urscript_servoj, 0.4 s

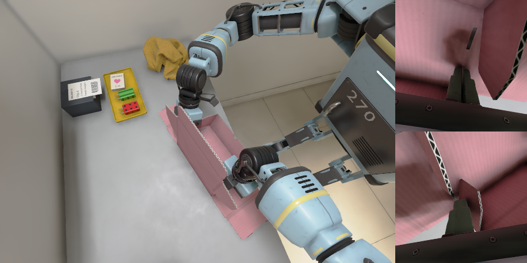R joints 75 49 -61 97 77 -64 35, 548 -210 42, 23 44 -87, -11 90 43, 0. L joints 114 6 -116 94 72 -68 110, 481 0 17, 26 7 -96, -26 96 0, 3. Torso joints 430. Base. Camera 629 43 646, -18 -38 -91, -94 34 5
servoj([1.3169, 0.8488, -1.0576, 1.6905, 1.3490, -1.1130, 0.6157]) # right
rq_move(255) # right
servoj([1.9983, 0.1062, -2.0298, 1.6439, 1.2590, -1.1910, 1.9246]) # left
rq_move(249) # left
set_torso([0.430])
set_base([0.000, 0.000, 0.0000])

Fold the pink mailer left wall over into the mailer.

servoj([1.3745, 0.7495, -1.1387, 1.7629, 1.0955, -1.1708, 0.6841]) # right
servoj([1.9869, 0.1031, -2.0348, 1.6291, 1.2572, -1.1829, 1.9205]) # left
rq_move(247) # left
set_base([0.000, 0.000, -0.0001])
